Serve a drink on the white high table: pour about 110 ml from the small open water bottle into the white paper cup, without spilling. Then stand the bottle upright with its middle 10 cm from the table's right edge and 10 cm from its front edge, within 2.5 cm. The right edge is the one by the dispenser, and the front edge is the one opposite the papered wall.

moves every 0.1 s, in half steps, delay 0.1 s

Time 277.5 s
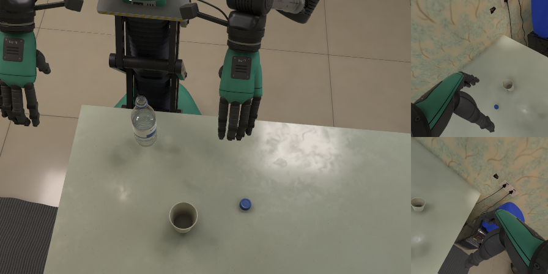C563 R432678362500600500493500400096t515488623i521606624m504606625r487607622l472604602e380665444 L524681359500600501506499600096t515512623i521394624m504394625r487393622l472396602e568682437

hold
L497506503
L491516505501500502500
L482534510503504509500
L476554517506508519500
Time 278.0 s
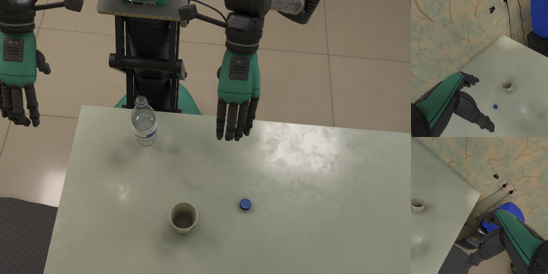C563 R432678362500600500493500400096t515488623i521606624m504606625r487607622l472604602e380665444 L522683360499600501506499600096t515512623i521394624m504394625r487393622l472396602e568683438

L475570519509510527500
L473576520511512532500
L472576518512514536500
L472578518512516536500
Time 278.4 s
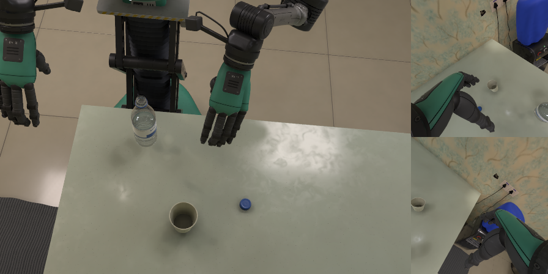C563 R432678362500600500493500400096t515488623i521606624m504606625r487607622l472604602e380665444 L516697364480598508515495599096t515512623i521394624m504394625r487393622l472396602e573692441

L472580518512514536500e526548527
L470580519512514536500e525544530
L470580519512514536500e520542527
L472580518512514536500
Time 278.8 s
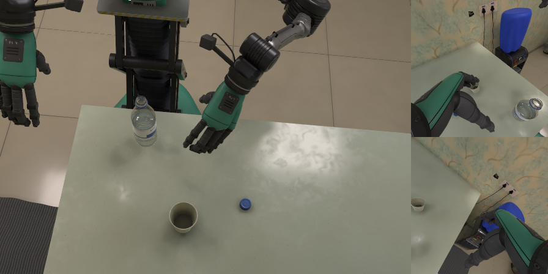C563 R432678362500600500493500400096t515488623i521606624m504606625r487607622l472604602e380665444 L509713368457588520527492596096t515512623i521394624m504394625r487393622l472396602e579702446

L472578518512514534500
L472578518512514534500
L470574517512514536500
L470572517512514536500
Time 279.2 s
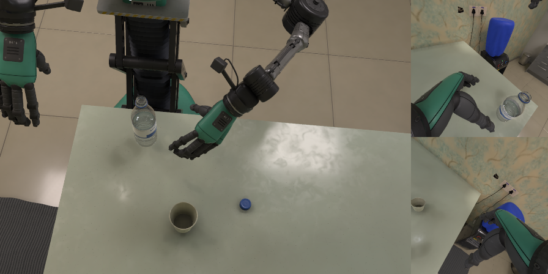C563 R432678362500600500493500400096t515488623i521606624m504606625r487607622l472604602e380665444 L503729373440573531538492592096t515512623i521394624m504394625r487393622l472396602e581711451

L470568517512514536500
L470564519512514534500
L468558519512514534500
L468552519512514536500
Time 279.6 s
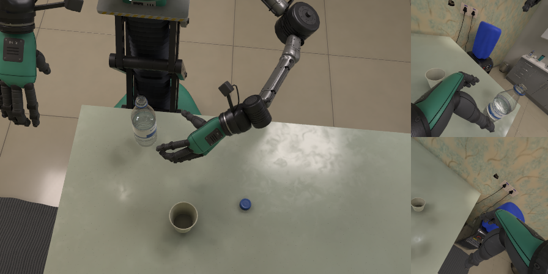C563 R432678362500600500493500400096t515488623i521606624m504606625r487607622l472604602e380665444 L496742377428554543549495587096t515512623i521394624m504394625r487393622l472396602e579722453

L468548519513514532500
L469542521511512526500e474538498
L470530519506506517500
L476518517
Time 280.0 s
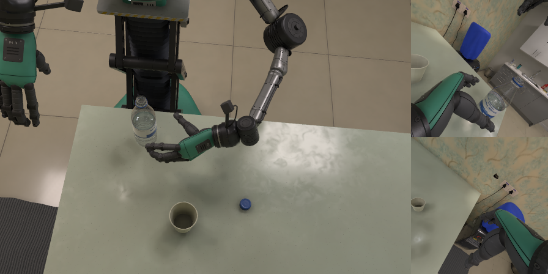C563 R432678362500600500493500400096t515488623i521606624m504606625r487607622l472604602e380665444 L489750381422534553557500582096t515512623i521394624m504394625r487393622l472396602e573732452

L485508511
R501498502
hold
hold
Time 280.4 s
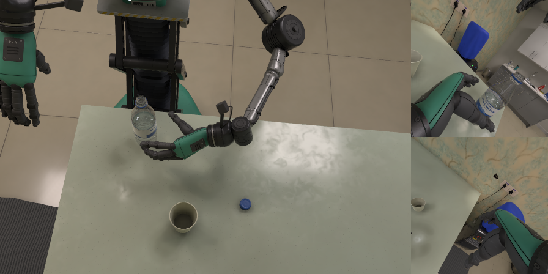C563 R432678362500600500493500400096t515488623i521606624m504606625r487607622l472604602e380665444 L487752383422532553557500582096t515512623i521394624m504394625r487393622l472396602e572734453

L498500501500502500500m500501500r500501500
L495504504t500494501i500506501m500506500r500506500l500504502
L489508506t500489501i500511501m500512500r500512500l500509504
L479514513t500488501i500512501m500512500r500512500
L469518521t500497501i500501500m500501500r500506500l500504502
